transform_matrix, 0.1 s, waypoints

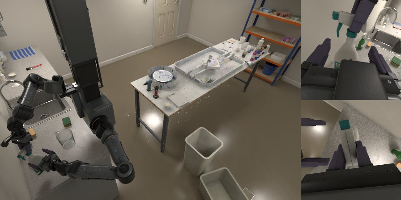R 487 81 332, 15 13 -98, 65 -76 0, 28. L 451 149 301, 49 -86 -10, -87 -50 1, 94. Base. Camera 285 1003 1324, -47 -56 -68, -78 63 2
right matrix: 0.740 0.655 0.154 0.487 0.641 -0.756 0.135 0.081 0.205 -0.001 -0.979 0.332; gripper: 0.028
left matrix: 0.055 -0.868 0.493 0.451 -0.085 -0.496 -0.864 0.149 0.995 0.006 -0.101 0.301; gripper: 0.094
base: 0.000 0.000 0.000

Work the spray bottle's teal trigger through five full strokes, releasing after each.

right matrix: 0.835 0.520 0.179 0.481 0.509 -0.854 0.107 0.080 0.209 0.002 -0.978 0.344; gripper: 0.000
left matrix: 0.006 -0.864 0.503 0.454 -0.005 -0.503 -0.864 0.143 1.000 0.003 -0.007 0.303
